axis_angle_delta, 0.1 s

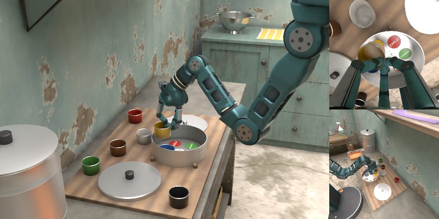R 504 14 115, 7 1 -100, -83 -56 -7, 0, tips 0 -10 151, 5 3 151, -6 4 150. Base. Camera -213 1035 758, 53 -73 -42, -81 -59 -1

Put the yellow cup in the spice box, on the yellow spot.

position: 0.1 0.0 -2.9; rotation: -0.69 -0.72 -0.03 1.3; gripper: 0.7; thumb: 0.0 1.9 -1.1; index: -1.5 -1.4 -1.3; middle: 1.5 -1.3 -1.2
base: 0.0 0.0 0.0
